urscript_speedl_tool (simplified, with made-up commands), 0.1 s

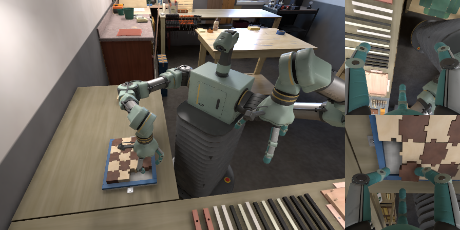R -88 638 442, 0 100 0, 36 0 93, 62, tips 0 -39 147, 34 19 146, -34 20 147. L 295 413 386, 0 100 0, -75 0 66, 142, tips 0 82 147, 71 -41 147, -71 -41 147. Base. Camera 703, 2 64 76, 100 -3 0

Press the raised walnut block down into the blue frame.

right: speedl(in_tool([0.005, 0.011, 0.043, 0.00, 0.00, 0.00]), a=5)
right: rq_move(143)
right: set_thumb([0.000, 0.000, 0.000])
right: set_index([0.000, 0.000, 0.000])
right: set_middle([0.000, 0.000, 0.000])
left: speedl(in_tool([0.000, 0.000, 0.000, 0.00, 0.00, 0.00]), a=5)
left: rq_move(0)
left: set_thumb([0.000, 0.000, 0.000])
left: set_index([0.000, 0.000, 0.000])
left: set_middle([0.000, 0.000, 0.000])
set_base([0.000, 0.000, 0.00])
